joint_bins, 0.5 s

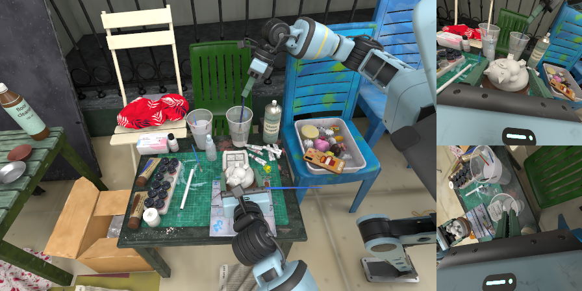R joints 32 82 34 101 -85 81 26, 554 -534 205, 46 22 -86, -23 -90 -36, 4. L joints 97 -1 -55 79 -96 41 -42, 602 -227 149, 7 -98 -20, -100 -7 0, 83. Torso joints 34. Camera 626 159 705, 4 -67 -74, -100 2 -8

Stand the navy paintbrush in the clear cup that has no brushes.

112 125 123 133 123 109 128 0 128 128 128 128 128 128 129 169 127
